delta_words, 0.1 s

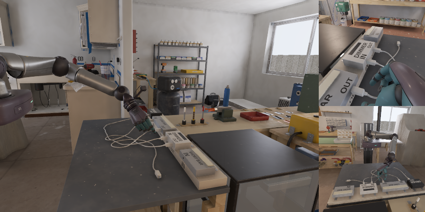R -25 343 892, 56 81 16, 27 0 -96, 23, tips 15 21 125, 15 73 126, 7 44 74, -10 40 66, -21 39 59. Base. Camera 394, 1 25 97, 100 -3 0

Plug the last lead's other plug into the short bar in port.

R left 1 up 20 near 18 cw 4 close 1t500499500i500500500m500500500r500500500l501500499 B500500500
